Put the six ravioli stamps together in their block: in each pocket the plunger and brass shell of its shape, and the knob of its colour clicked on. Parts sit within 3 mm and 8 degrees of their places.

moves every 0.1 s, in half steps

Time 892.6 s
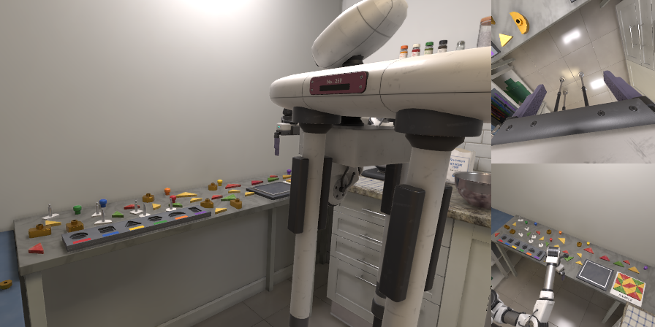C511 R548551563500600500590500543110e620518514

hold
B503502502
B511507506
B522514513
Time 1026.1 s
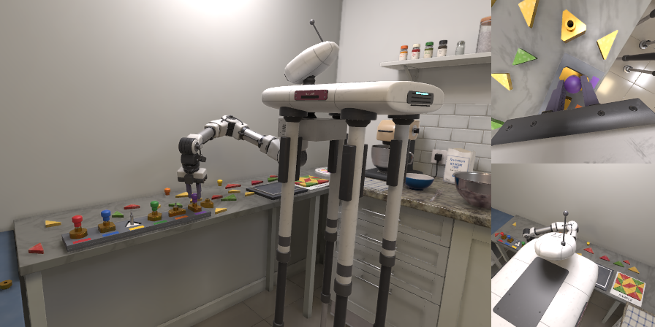C511 R449597554505596526598500479029e481525621

R500526500
R500534500
R500540500
R499542502
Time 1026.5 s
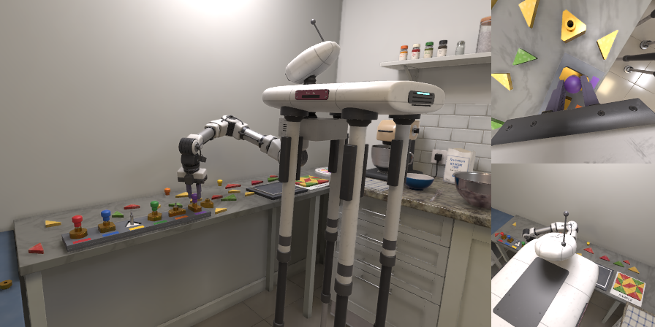C511 R449597554505596527598501478029e480526620

hold
hold
R499522502
R499506502498500499518
R499502502
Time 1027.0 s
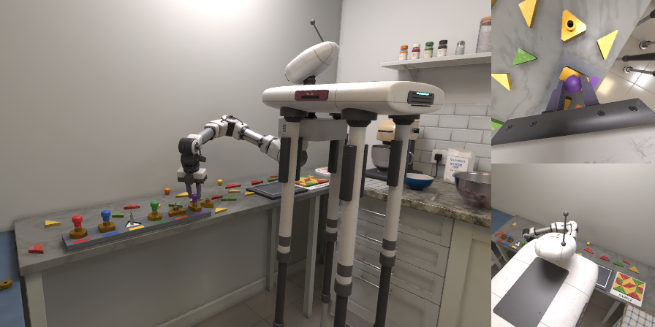C511 R449597554505596526598500478029e481525620

hold
hold
hold
hold
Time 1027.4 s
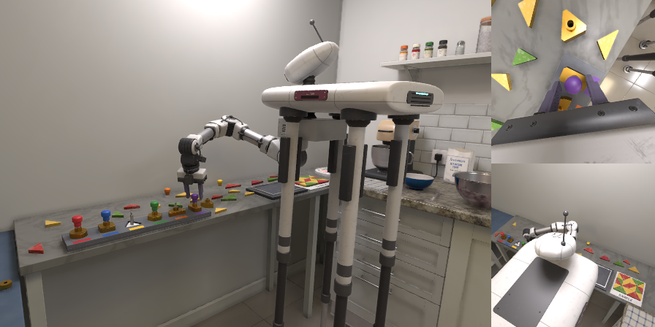C511 R449598554506596526598500478047e481526621

R500496500
R500480500
R501460503498500499500
R505444510496500501500
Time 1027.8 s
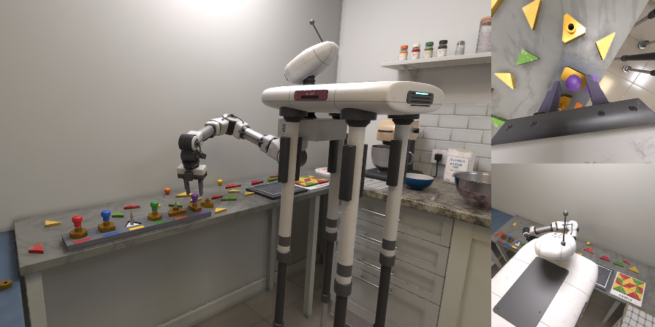C511 R449592555506597525598500479047e482524621

R509444524491500501491
R519470551486500504500
R528506575482500504500
R534538587479500506500
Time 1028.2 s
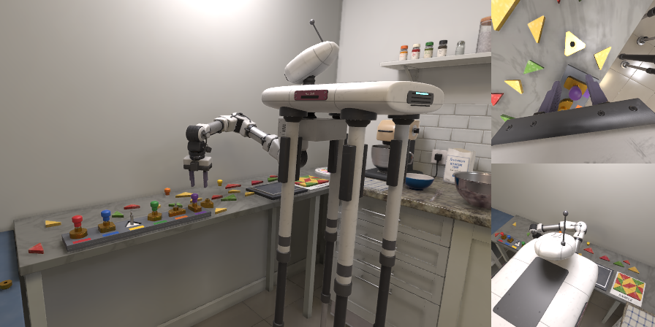C511 R452588563503599517598500479047e492522633

R534556587478500503500e589560606
R528564573480500504500
R521566556484500503500
R514556532489500503500
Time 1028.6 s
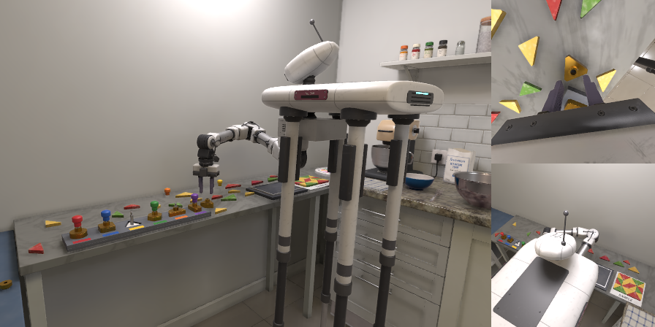C511 R459601579500600502598500479038e508534651

R508540515
R501520503
R500508500500500500500
hold
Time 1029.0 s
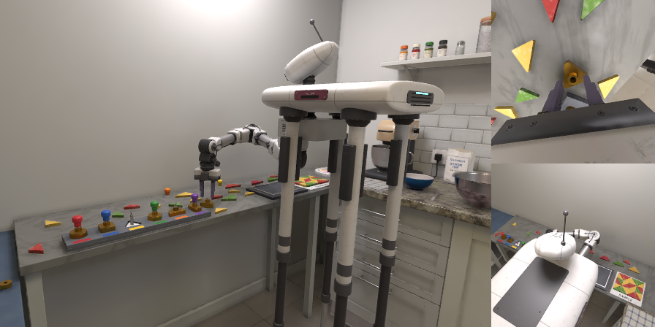C511 R459605580500600500598500479038e511538654

hold
hold
R500508500
R500518500
R500522500
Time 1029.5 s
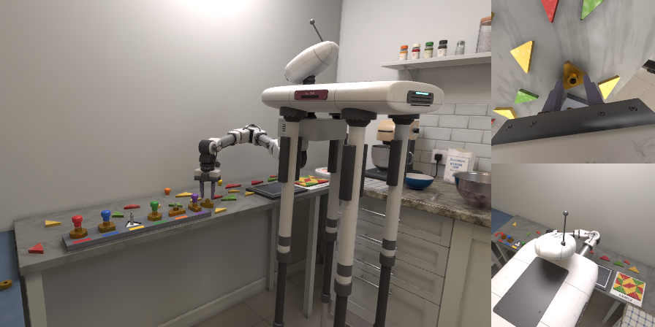C511 R459607580500600500598500479038e511538654

R500520500500500500462
R500514500
R500508500
hold
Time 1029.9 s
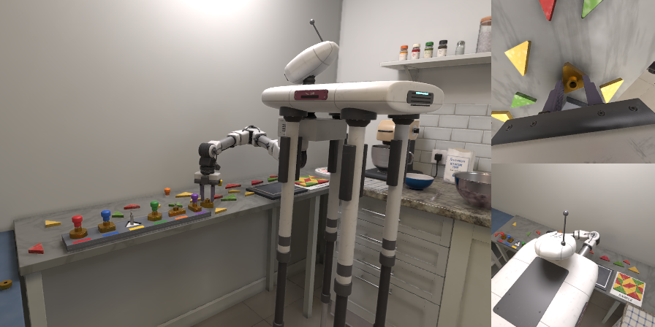C511 R459610580500600500598500479030e510540654

hold
hold
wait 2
R500482500
R500458500500498500500
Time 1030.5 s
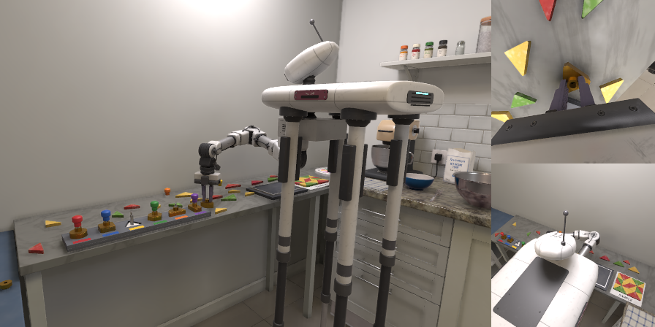C511 R459610580500600500598500479021e510539654

R499424502500496500500
R498404499500492500500
R491402489500486500500
R477416473500480500500
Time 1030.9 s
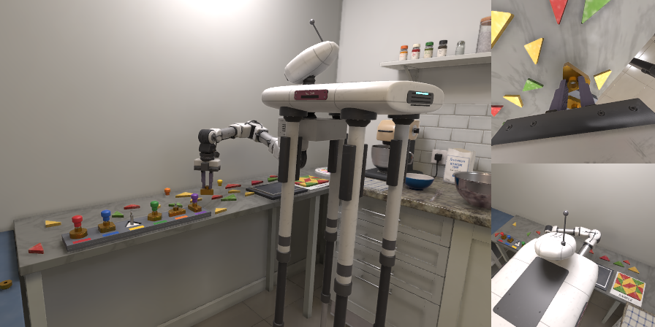C511 R459592580500600500599500484021e512532653

R456440449500478500500
R436462432500478500500
R426482418500478500500
R423492415500480500500
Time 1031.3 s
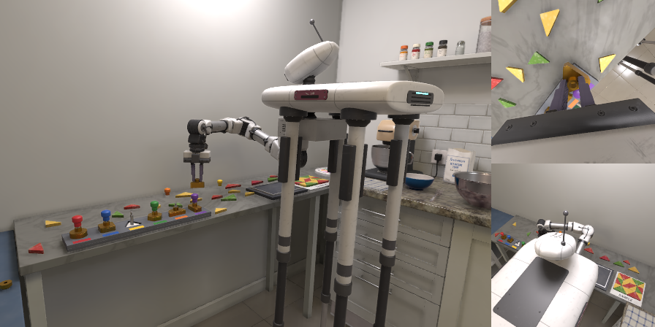C511 R447583567500600500600500499021e498528642

R423496415500480500500
R422498417499480502500
R422500417499478502500
R423500415499478502500
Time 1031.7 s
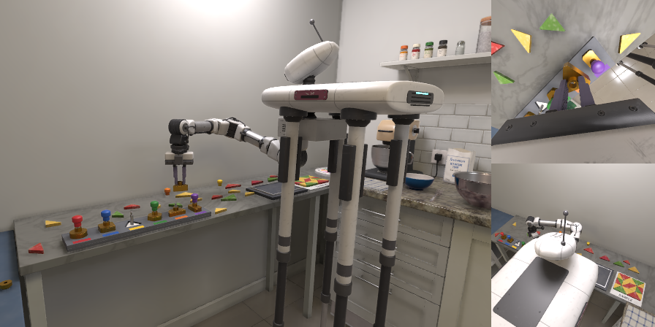C511 R432582551501600500599499514021e482529625

R423500415499478502500
R422500417499480502500
R422500417499480502500
R422502417500480500500
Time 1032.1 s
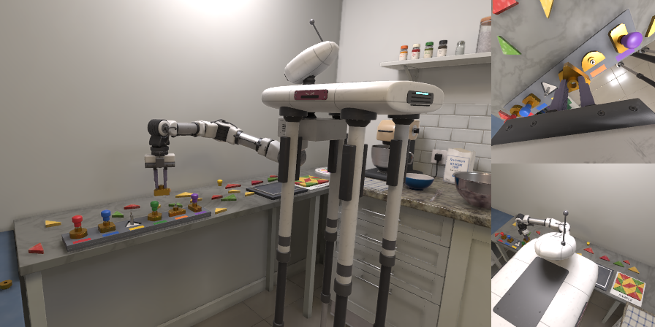C511 R419582536501600500597499526021e471531605

R422504417499478502500
R424510418501478503500
R434522427501480503500
R444534441501484503500
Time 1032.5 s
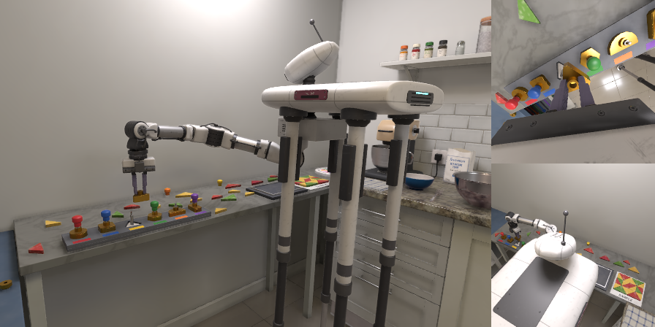C511 R404583519501600500592499540021e465535581

R463538466499490502500
R482534485499494502500
R494520498
R498510499
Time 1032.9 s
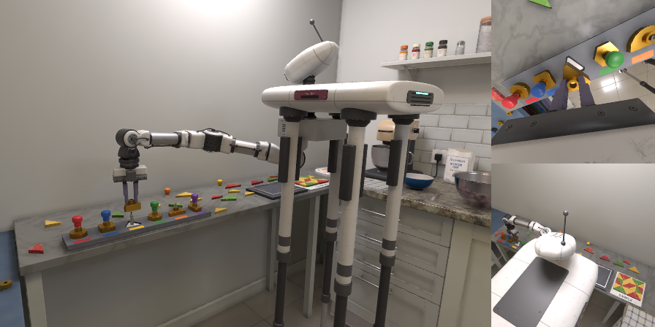C511 R398590513500600500589500547021e465539573

R497504501
hold
hold
hold
hold
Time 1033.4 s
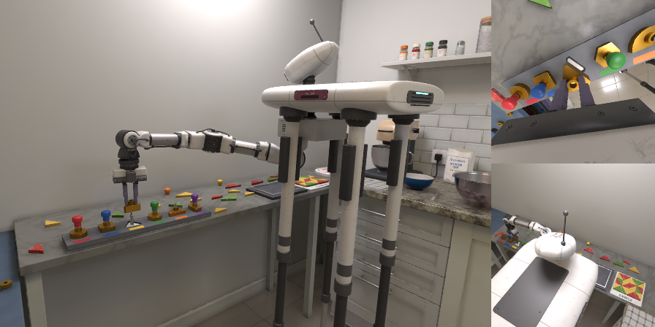C511 R397590513500600500589500546021e465540573

R500514500
R501532498
R500548500
R500550500
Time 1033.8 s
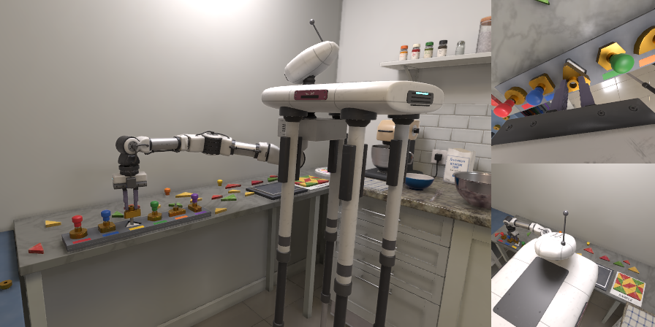C511 R397596513500600500589500546021e464542574

R500546500
R500536500
R500528500
R500524500
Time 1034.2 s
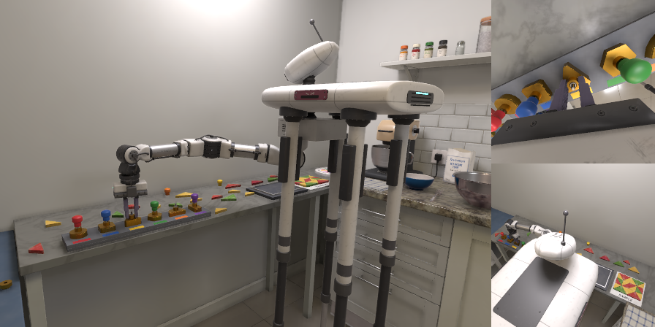C511 R397605513500600500589500546021e464546574

R500514500
hold
hold
R500502500500500500517
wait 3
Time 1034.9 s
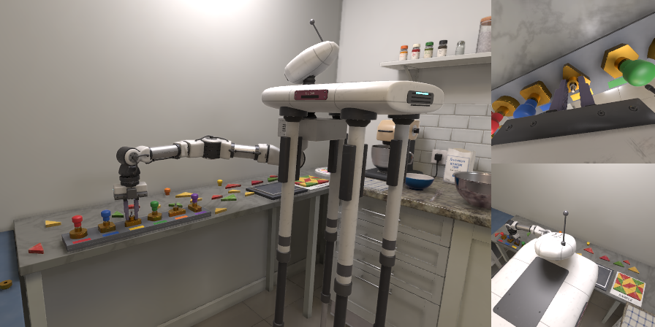C511 R397606513500600500589500546025e464547574

hold
hold
R500488500
R500470500
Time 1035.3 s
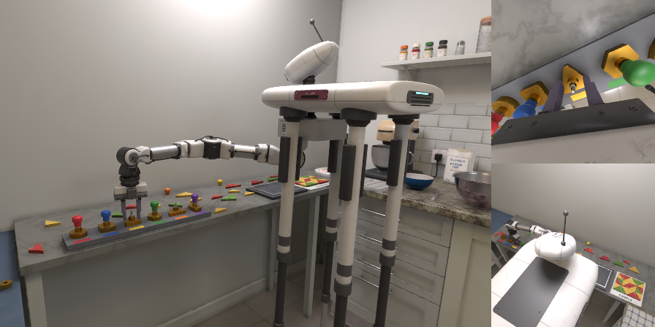C511 R397606513500600500589500546038e464547574

R499444502
R500422506504500501500
R501422528505500504510
R504440558507498504500
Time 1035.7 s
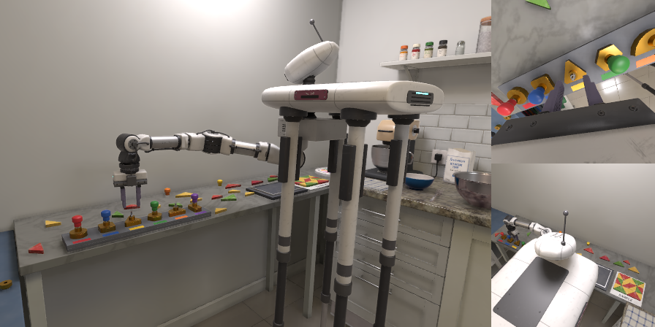C511 R397592514498600502588501547038e464540575

R504470590509498505500
R503492604509498503500
R503506611509498503500
R505514611509498503500
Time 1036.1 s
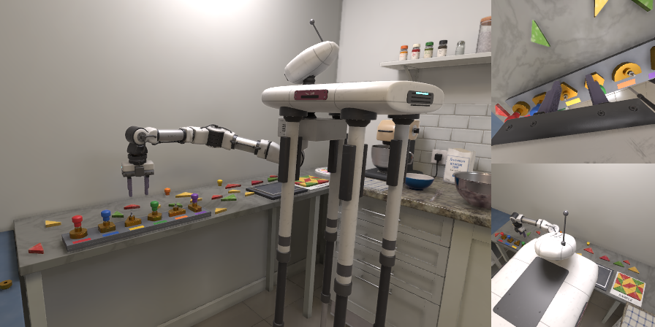C511 R398589534495600508588500548048e467536591

R505516611509496505500
R504516613509496505500
R504516613509498505500
R504518613511498506500
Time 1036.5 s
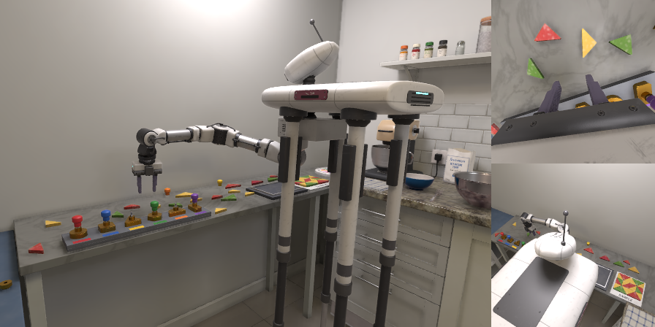C511 R399592557492599514587501550048e472535608

R505516611511498506500
R503516611509498505500
R503516611509498505500
R504518613509498505500
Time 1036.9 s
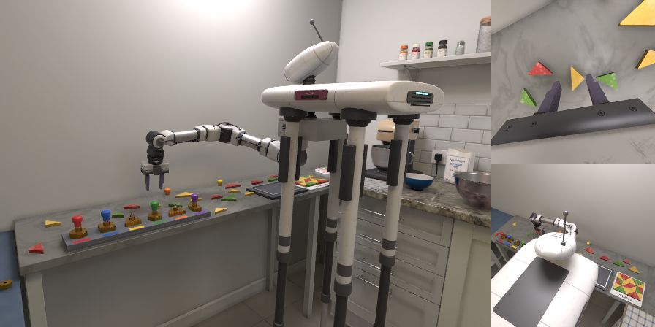C511 R400595576488597519586501551048e479534622

R505516611509498505500
R505516611509498505500
R503516611511496506500
R504518613511498506500
